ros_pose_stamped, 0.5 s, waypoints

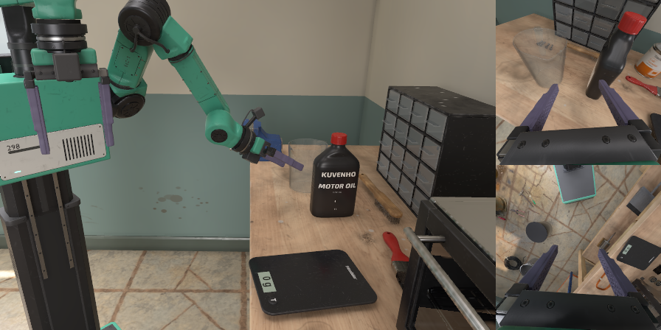R 412 -48 315, 0 0 -100, 29 96 0, 80. L 396 500 128, 38 77 -52, 93 -30 23, 80. Camera 987 -247 491, -66 66 -36, 70 71 1
right_pose: {position: {x: 0.4123, y: -0.0476, z: 0.3147}, orientation: {x: -0.148, y: -0.989, z: 0.002, w: 0.001}}
right_gripper: {position: 0.0800}
left_pose: {position: {x: 0.3964, y: 0.4999, z: 0.1282}, orientation: {x: -0.672, y: -0.556, z: -0.447, w: 0.200}}
left_gripper: {position: 0.0800}

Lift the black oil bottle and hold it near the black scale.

right_pose: {position: {x: 0.4123, y: -0.0478, z: 0.3146}, orientation: {x: -0.148, y: -0.989, z: 0.002, w: 0.001}}
left_pose: {position: {x: 0.4451, y: 0.4808, z: 0.1275}, orientation: {x: -0.750, y: -0.356, z: -0.504, w: 0.238}}
